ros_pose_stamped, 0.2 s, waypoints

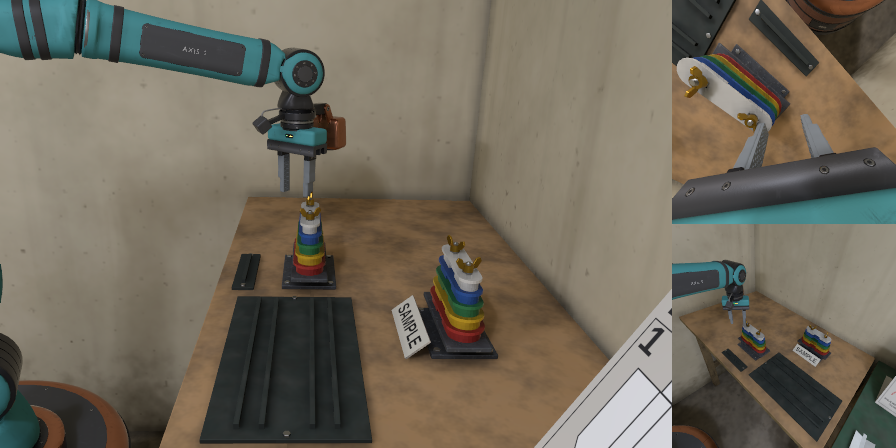R 577 309 150, 0 0 -100, -92 40 0, 47. Camera 830 -779 465, -15 93 -33, 99 17 3
pose: {position: {x: 0.5775, y: 0.3090, z: 0.1505}, orientation: {x: 0.549, y: -0.836, z: 0.002, w: 0.001}}
gripper: {position: 0.0465}

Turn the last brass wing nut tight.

pose: {position: {x: 0.6068, y: 0.3026, z: 0.1498}, orientation: {x: 0.550, y: -0.835, z: 0.000, w: 0.001}}
gripper: {position: 0.0467}
